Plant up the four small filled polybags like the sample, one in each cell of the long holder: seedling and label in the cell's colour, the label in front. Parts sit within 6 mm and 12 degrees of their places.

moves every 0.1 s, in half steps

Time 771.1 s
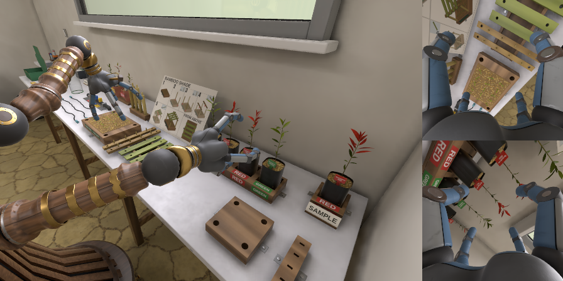C532 R520584390566521572514402515145t500418679i581500679m500582679r419500679e377579300 L391592478524595522549508413195t500610679i610500679m500390679r390500679e368559364

Rt500482500i518500500m500518500r482500500
Rt500482500i514500500m500518500r486500500
Rt500484500i515500500m500517500r485500500
Ri512500500m500510500r488500500
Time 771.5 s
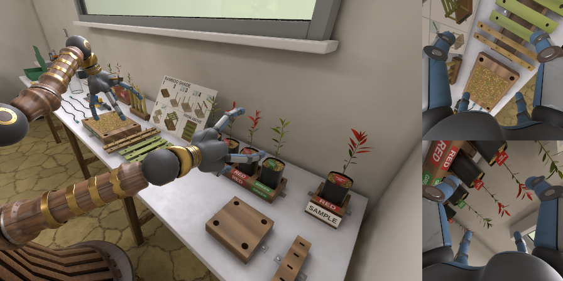C532 R520584390566521572514402515191t500395679i603500679m500606679r397500679e377579300 L391592478524595522549508413195t500610679i610500679m500390679r390500679e368559364

hold
Ri502500500r498500500
Rt500499500
hold
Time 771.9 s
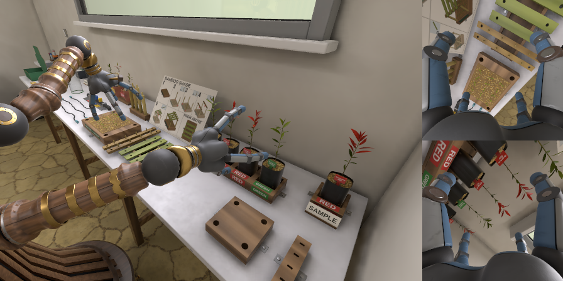C532 R520584390566521572514402515196t500390679i610500679m500609679r390500679e377579300 L391592478524595522549508413195t500610679i610500679m500390679r390500679e368559364

hold
hold
hold
hold
